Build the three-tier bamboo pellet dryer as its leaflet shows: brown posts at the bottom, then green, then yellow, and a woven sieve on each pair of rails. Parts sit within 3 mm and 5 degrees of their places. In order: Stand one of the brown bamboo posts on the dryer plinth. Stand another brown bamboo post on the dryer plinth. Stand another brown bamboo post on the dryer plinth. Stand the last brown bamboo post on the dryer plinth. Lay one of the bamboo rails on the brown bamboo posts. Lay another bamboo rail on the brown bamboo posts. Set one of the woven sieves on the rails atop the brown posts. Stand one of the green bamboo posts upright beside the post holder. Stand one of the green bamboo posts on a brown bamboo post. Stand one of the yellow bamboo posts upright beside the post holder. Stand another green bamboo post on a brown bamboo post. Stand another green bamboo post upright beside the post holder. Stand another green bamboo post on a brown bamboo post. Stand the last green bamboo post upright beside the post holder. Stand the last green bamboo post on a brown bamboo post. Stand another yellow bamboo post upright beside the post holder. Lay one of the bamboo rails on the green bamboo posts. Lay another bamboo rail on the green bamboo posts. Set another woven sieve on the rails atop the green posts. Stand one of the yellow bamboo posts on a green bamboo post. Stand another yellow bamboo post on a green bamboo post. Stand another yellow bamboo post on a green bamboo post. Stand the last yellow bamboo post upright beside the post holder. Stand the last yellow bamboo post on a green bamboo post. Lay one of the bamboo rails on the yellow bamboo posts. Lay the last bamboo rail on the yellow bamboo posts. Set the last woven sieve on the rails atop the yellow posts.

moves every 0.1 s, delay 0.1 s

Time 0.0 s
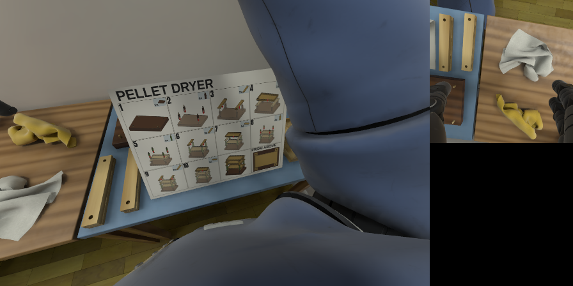C553 R377538295499600500406499466152t500408677i515590678m485590678e481453332

R500499499
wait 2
R501500499e499499503
Re499498505
hold
Re498498505
Re498496507
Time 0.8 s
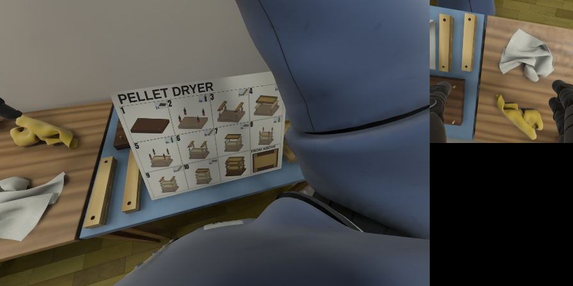C553 R378541295500600500406500466152t500408677i515590678m485590678e481455333

Re498495508
Re497496507
Re497494507
Re497494508
Re497494509
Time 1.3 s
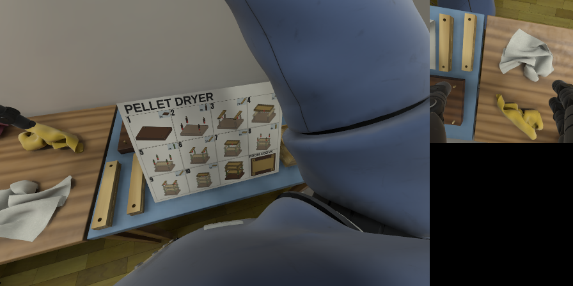C553 R377548295500600500406500466152t500408677i515590678m485590678e479459336

Re497493509
Re496492509
Re496492509
Re496492509
Re496492509
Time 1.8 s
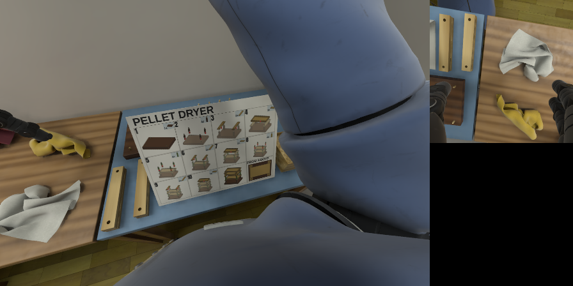C553 R377559295500600500406500466152t500408677i515590678m485590678e477465340

Re496492509
Re496492509
R501499498e496492508
Re496492508
Re496492508
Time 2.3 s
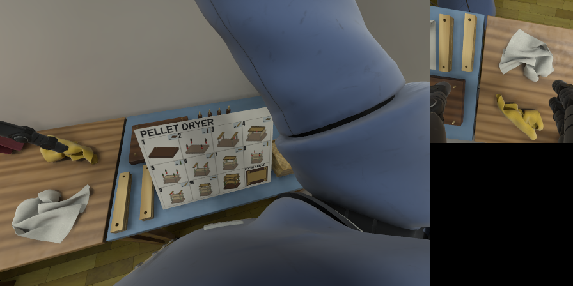C553 R378570295500600500406500466152t500408677i515590678m485590678e475471344

Re496492508
Re496492507
Re496492507
Re496493507
Re496492506
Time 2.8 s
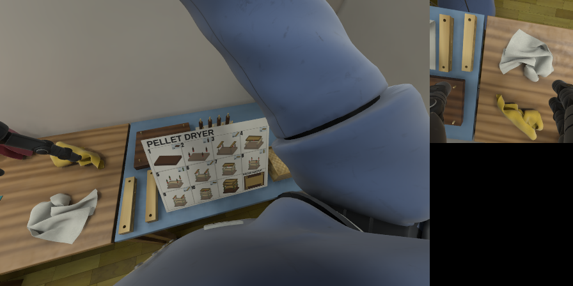C553 R378582295500600500406500466152t500408677i515590678m485590678e472478347

Re496492506
Re496492506
R501498499e496492506
Re496492506
Re496493505
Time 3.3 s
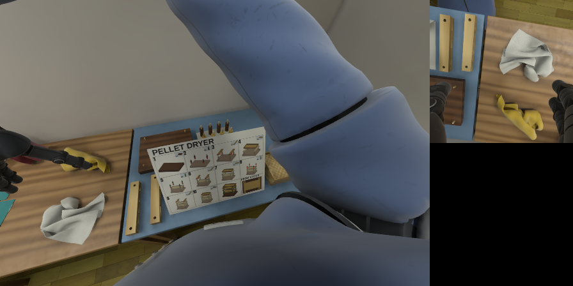C553 R378594295500600500406500466152t500408677i515590678m485590678e469485349

Re497494504
Re498495504
Re498496504
R501498498e498496503
Re499497503
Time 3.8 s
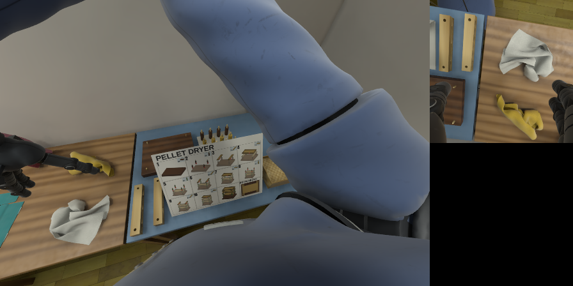C553 R378602295500600500406500466152t500408677i515590678m485590678e467490351

Re499497502
hold
R501498499e500499502
hold
hold
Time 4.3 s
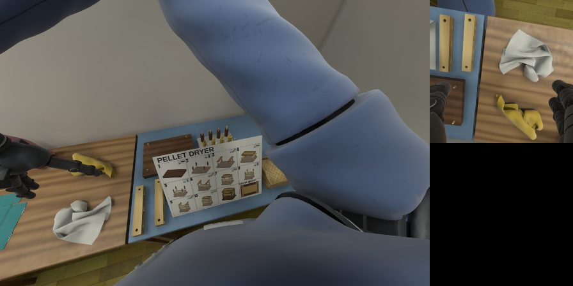C553 R378605295500600500406500466152t500408677i515590678m485590678e466491351

hold
hold
B500501499
B496506493
R500499499 B490515481
B484526467
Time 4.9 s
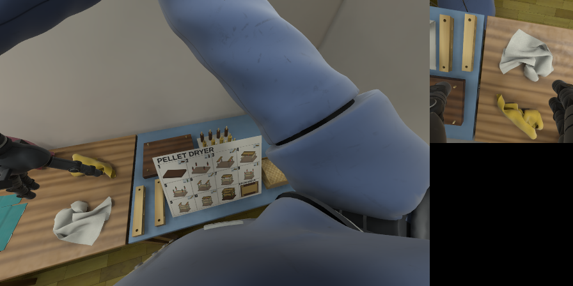C553 R378605295500600500406499466152t500408677i515590678m485590678e466491350

B479536456
B475544446
B471550438
B469554434
B469555433
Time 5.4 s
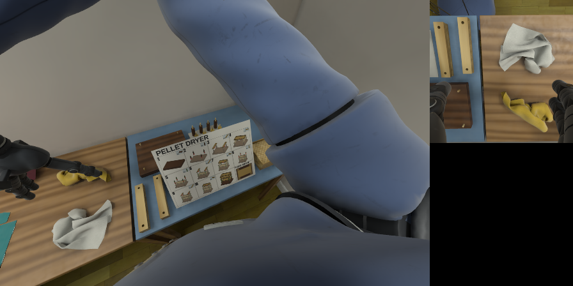C553 R377605294500600500406500466152t500408677i515590678m485590678e466491351

B470553435
B472549440
B476542449
B480534458
B486523471
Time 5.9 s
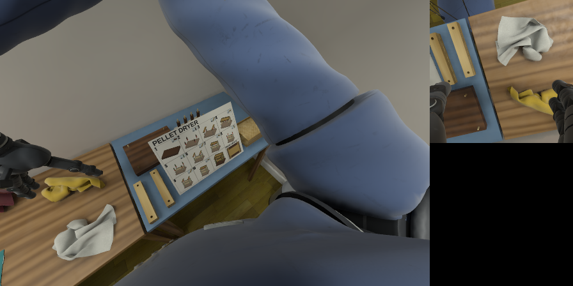C553 R378606296500600500406500466152t500408677i515590678m485590678e466491352

B493512485
hold
hold
hold
hold
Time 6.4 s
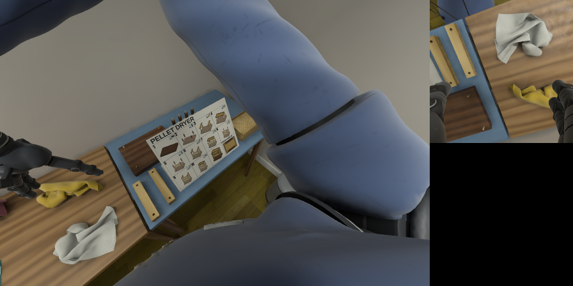C553 R378606295500600500406500466152t500408677i515590678m485590678e467491352

hold
hold
hold
R501499501t500501500i500499500m500499500
R504497506500498500500t500502501e507488499
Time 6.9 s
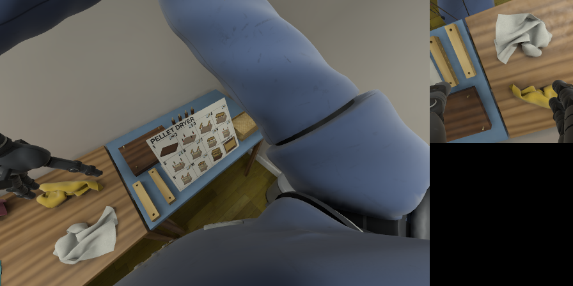C553 R378606295500600500406500466152t500408677i515590678m485590678e466491351

R508495514500496500500t500506503i500495502m500495502e514478498
R514497526500493500500t500504500i500496500m500496500e521483507
R519502537500490500500t500507499i500492500m500492500e527493518
R521506543500489500500t500503500i500501500m500501500e529499522
R523509546500488500500t500506502i500495501m500495501e530501522
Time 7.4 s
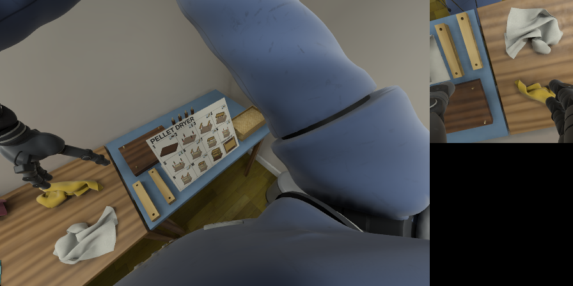C553 R382605304500600500409500459149t500414678i515585679m485585679e475484354

R522509546500488500500t500503499i500495499m500495499e531501521
R522509545500488500500t500508498i500491499m500491499e530501519
R522510544500488500500t500506497i500492498m500492498e528502518
R522510544500488500500t500507499i500490499m500490499e527502516
R522511545501488500500t500506500i500489500m500489500
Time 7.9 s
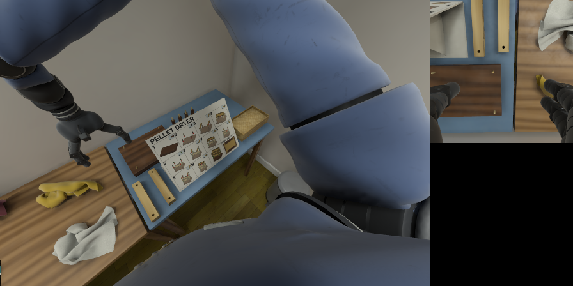C553 R394611332499600499422499437130t500423677i515576678m485576678e491484365

R521511545501488500500t500507500i500488500m500488500
R521510545501489500500t500507500i500488500m500488500
R521510545501489500500t500507500i500488500m500488500e522502511
R521511544500488500500t500507500i500495500m500495500e520502509
R521511545500488500500t500508500i500492500m500492500
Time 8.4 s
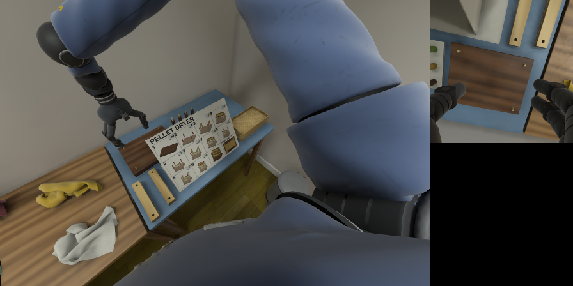C553 R405617355500600500437499422105t500432677i515560678m485560678e505485372

R521511545501488500500t500509500i500495500m500495500
R521510545501488500500t500509500i500491500m500491500
R521511545501488500500t500509500i500489500m500489500e515504507
R521511545501488500500t500509500i500488500m500488500e513504506
R521511544501488500500t500511500i500488500m500488500e512506506
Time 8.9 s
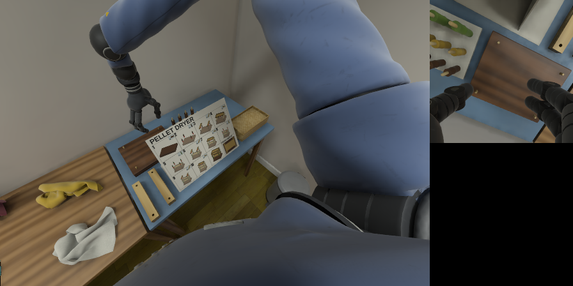C553 R418624383500600499459499409080t500445677i515548678m485548678e515487377

R521511545501488500500t500512500i500493500m500493500e511508506
R520511543501489500500t500512500i500495500m500495500e513516511
R519512540501490500500t500512500i500495500m500495500e515524515
R516512533500491500500t500511500i500495500m500495500e514526514
R511510523501493500500t500505500i500495500m500495500e510526512
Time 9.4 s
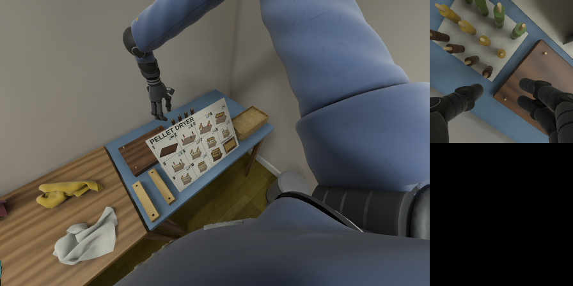C553 R429631407500600499480499402052t500462677i515536678m485536678e523493382

R505509511t500504500i500495500m500495500
R501509502t500503499i500498499m500498499
R499505499t500508498i500495499m500495499
Rt500502500i500498500m500498500
R500499499500500500500t500505499i500496499m500496499
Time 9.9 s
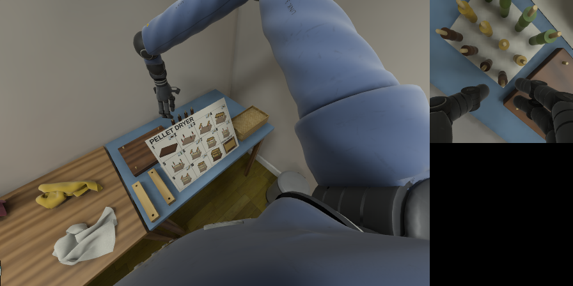C553 R432636414500600500486500401037t500471676i515530677m485530677e526500385

Rt500497501i500500501m500500501
R500501499
R499509499
R498520500500500499500
R499529500
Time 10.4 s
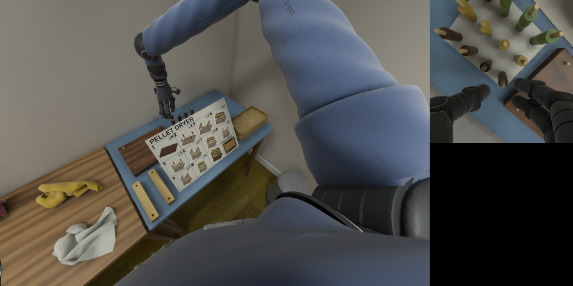C553 R432638414500600500486500401035t500471676i515528678m485529678e526502386

R499532499
R499527498
R499517498t500504500i500495500m500495500
R500508498
Rt500505500i500494500m500494500e502510503
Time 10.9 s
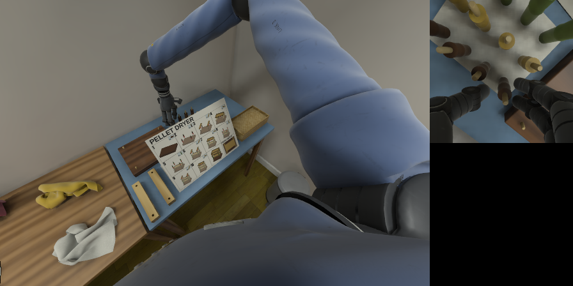C553 R432653414501600499486499401035t500471676i515528678m485528678e523512388

Rt500504500i500494500m500494500
Rt500504500i500494500m500494500
Rt500504500i500494500m500494500
Rt500504501i500494500m500494500
Rt500504501i500494500m500494500
